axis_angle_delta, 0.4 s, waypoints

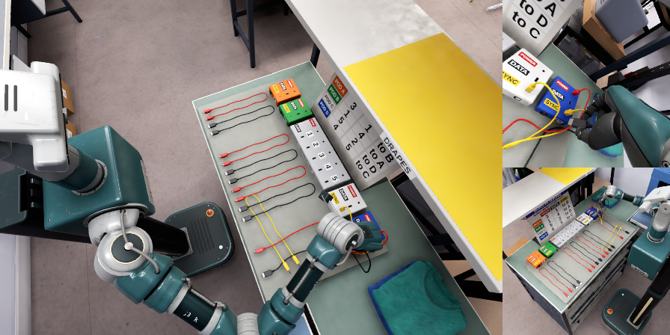R 615 -328 973, -2 -20 -98, 99 -11 0, 5, tips 16 32 124, 17 59 126, 7 45 63, -10 42 56, -22 42 51. Base. Camera 334 -294 1723, 9 37 -92, 93 -36 -5

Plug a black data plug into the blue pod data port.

position: 6.9 1.2 -1.2; rotation: -0.98 0.09 0.17 24.2; gripper: 0.0; thumb: 0.2 1.5 -0.5; index: 0.2 -1.6 -0.6; middle: 0.0 0.0 0.0; ring: -0.1 0.0 0.0; little: 0.1 -0.1 0.0
base: 0.0 0.0 -0.1
